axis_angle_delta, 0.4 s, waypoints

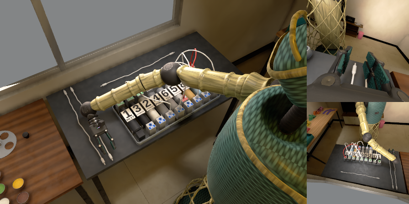R 646 177 77, -86 33 -39, 35 94 1, 43. Base. Camera 138 497 1295, 34 -47 -82, -80 -61 2

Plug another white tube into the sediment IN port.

position: 0.1 0.1 -1.2; rotation: -0.26 0.35 0.90 0.5; gripper: 3.4
base: 0.0 0.0 0.0
